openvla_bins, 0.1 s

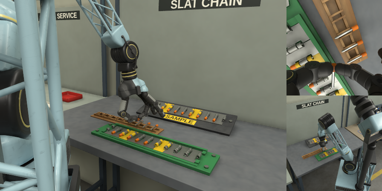R -21 99 899, 18 95 27, 87 -28 41, 2, tips 0 -14 158, 30 96 176, 0 11 160, -30 100 174. Camera 394, 2 -96 -26

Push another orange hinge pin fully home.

129 130 121 129 108 124 0 128 128 128 128 128 128 128 128 128 128 128 128
